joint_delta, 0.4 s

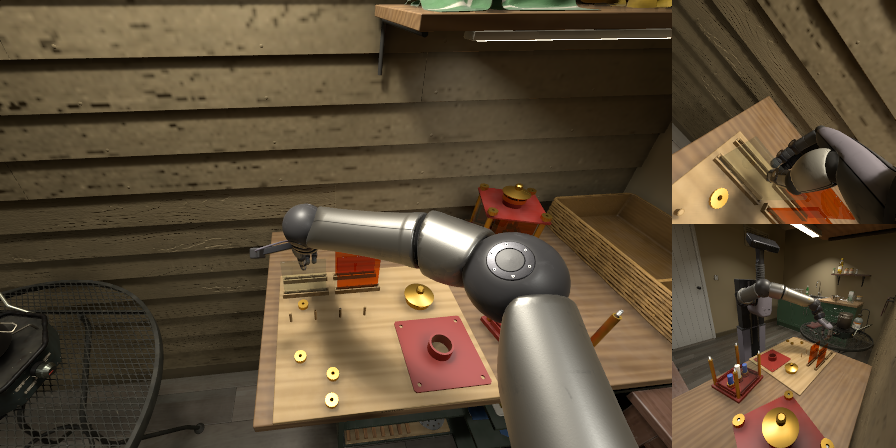R joints 111 10 61 75 -97 -54 67, 613 58 121, 0 0 -100, 100 8 0, 1, tips 12 31 105, 17 45 105, 4 45 105, -11 44 103. Torso joints 738. Base. Camera 138 -3 594, 79 -2 -61, -2 -100 0

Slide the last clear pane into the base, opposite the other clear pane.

R558503553463574430418499t500506498i500498499m500499500r501497499 B500500500
